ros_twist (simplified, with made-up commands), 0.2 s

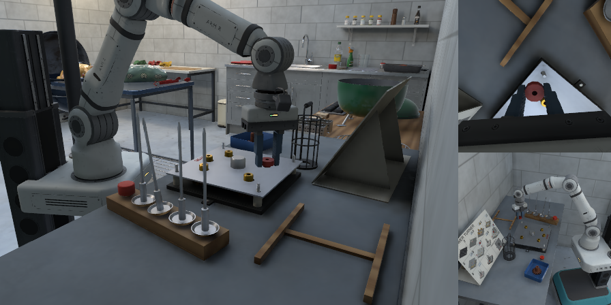R 579 -239 105, 0 1 -100, -94 -35 0, 29. Base. Camera 565 -950 356, -9 94 -31, 99 10 1

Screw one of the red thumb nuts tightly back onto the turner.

twist: {linear: {x: -0.054, y: -0.046, z: -0.076}, angular: {x: 0.01, y: -0.01, z: 1.02}}
gripper: {position: 0.001}
cmd_vel: {linear: {x: 0.000, y: 0.000}, angular: {z: 0.00}}
